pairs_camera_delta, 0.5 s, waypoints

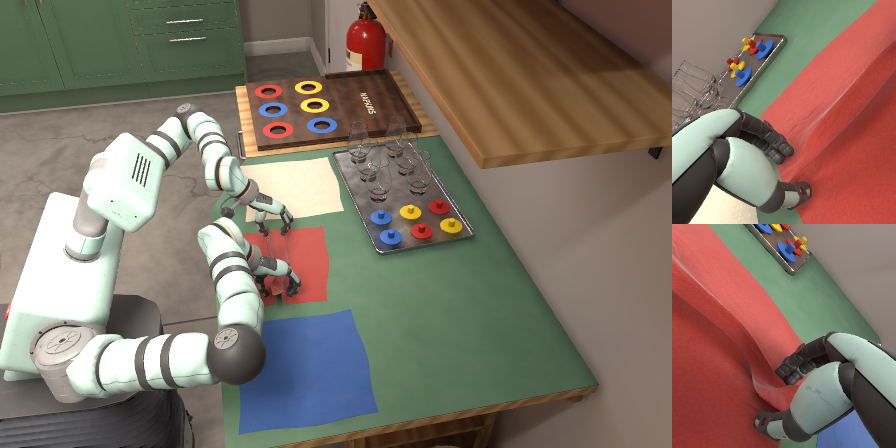R -127 146 1259, 2 76 65, 99 -12 11, 38, tips 12 14 104, 18 65 105, 3 65 105. L -151 18 1407, 2 76 65, -99 12 -11, 30, tips 13 -20 104, 17 -61 105, 4 -63 105. Base. Camera 943, 0 -76 -65

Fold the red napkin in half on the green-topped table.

R: position x=+1 y=+3 z=+3 rotation rx=+0.0 ry=+0.1 rz=-0.1 grip=-26 thumb thumb_x=+1 thumb_y=+11 thumb_z=+0 index index_x=+0 index_y=-7 index_z=-1 middle middle_x=+0 middle_y=-5 middle_z=-1 | L: position x=+1 y=+2 z=+2 rotation rx=+0.1 ry=+0.1 rz=-0.1 grip=+11 thumb thumb_x=+0 thumb_y=+8 thumb_z=+0 index index_x=+0 index_y=-3 index_z=+1 middle middle_x=+0 middle_y=-1 middle_z=+1
